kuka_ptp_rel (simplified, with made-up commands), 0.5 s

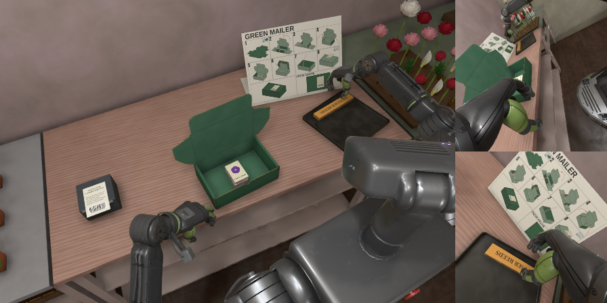R joints 60 57 -46 65 72 -62 -7, 599 -475 923, -1 0 -100, 100 10 -1, 44, tips 15 17 124, 24 76 125, 6 76 125, -10 40 66, -22 39 59. L joints 6 56 10 129 95 -89 -30, 324 248 960, 1 -7 -100, -34 94 -7, 50, tips 15 -14 124, 24 -79 125, 7 -79 125, -10 -41 66, -21 -39 59. Torso joints 407. Base. Camera -51 309 1806, 55 -24 -80, -47 -88 -6

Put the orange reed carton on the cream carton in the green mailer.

R: PTP_REL {A1 -2.54, A2 -1.19, A3 -1.96, A4 -4.32, A5 2.07, A6 5.59, A7 -3.36}
R: GRIP(44.1)
L: PTP_REL {A1 -0.11, A2 -0.02, A3 0.06, A4 0.05, A5 -0.03, A6 0.02, A7 -0.02}
L: GRIP(50.0)
